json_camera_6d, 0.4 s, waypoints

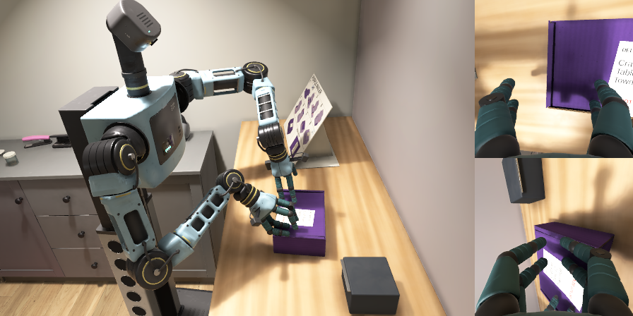R 154 197 1021, 79 58 17, -58 63 51, 19, tips 18 -18 131, 19 17 130, -19 20 132, -19 -18 131. L 176 96 1186, 33 75 57, -14 64 -76, 112, tips 18 67 130, 19 -66 131, -19 -66 131, -19 67 131. Base. Camera 1643, -9 -86 -51
{"right": {"position": [0.154, 0.197, 1.021], "rotation": [-0.190, 0.508, -0.840, -0.579, 0.634, 0.514], "gripper": 0.019, "thumb": [0.018, -0.018, 0.131], "index": [0.019, 0.017, 0.130], "middle": [-0.019, 0.020, 0.132], "ring": [-0.019, -0.018, 0.131]}, "left": {"position": [0.176, 0.096, 1.186], "rotation": [0.932, -0.174, -0.317, -0.139, 0.638, -0.757], "gripper": 0.112, "thumb": [0.018, 0.067, 0.130], "index": [0.019, -0.066, 0.131], "middle": [-0.019, -0.066, 0.131], "ring": [-0.019, 0.067, 0.131]}, "base": [0.000, 0.000, 0.000]}

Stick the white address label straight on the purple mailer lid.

{"right": {"position": [0.153, 0.206, 1.027], "rotation": [-0.193, 0.511, -0.838, -0.586, 0.625, 0.516], "gripper": 0.062, "thumb": [0.018, -0.018, 0.131], "index": [0.019, 0.061, 0.130], "middle": [-0.019, 0.029, 0.134], "ring": [-0.019, -0.018, 0.130]}, "left": {"position": [0.175, 0.106, 1.179], "rotation": [0.933, -0.173, -0.317, -0.139, 0.637, -0.758], "gripper": 0.112, "thumb": [0.018, 0.067, 0.131], "index": [0.019, -0.066, 0.131], "middle": [-0.019, -0.066, 0.131], "ring": [-0.019, 0.066, 0.131]}, "base": [0.000, 0.000, 0.000]}
